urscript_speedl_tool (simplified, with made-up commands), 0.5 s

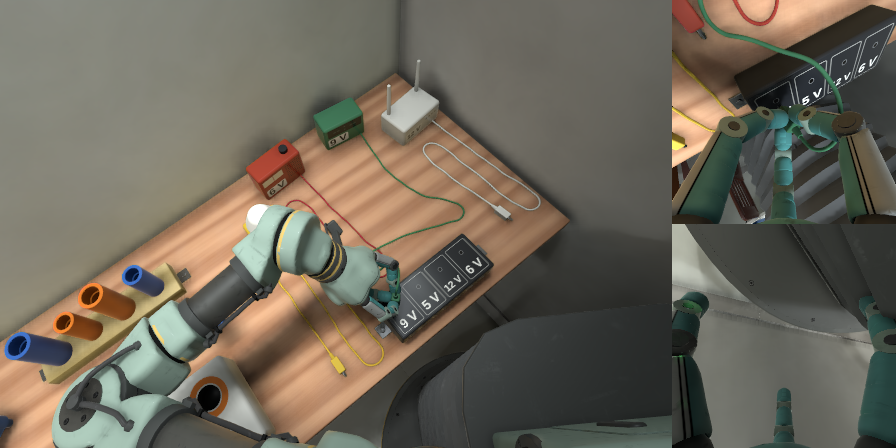R 477 1167 -42, -1 99 12, -40 -11 91, 142, tips 0 -82 147, 71 41 147, -71 41 147. L 11 675 175, 54 84 -11, 57 -27 77, 6, tips 0 14 146, 4 -2 144, -13 -9 146. Camera 1539, -10 90 42, 99 11 0

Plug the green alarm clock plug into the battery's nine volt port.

right: speedl(in_tool([0.000, 0.000, 0.000, 0.00, 0.00, 0.00]), a=5)
right: rq_move(0)
right: set_thumb([0.000, 0.000, 0.000])
right: set_index([0.000, 0.000, 0.000])
right: set_middle([0.000, 0.000, 0.000])
left: speedl(in_tool([0.012, -0.007, 0.022, 0.00, 0.01, 0.00]), a=5)
left: rq_move(255)
left: set_thumb([0.000, 0.000, 0.000])
left: set_index([0.000, 0.000, 0.000])
left: set_middle([0.000, 0.000, 0.000])
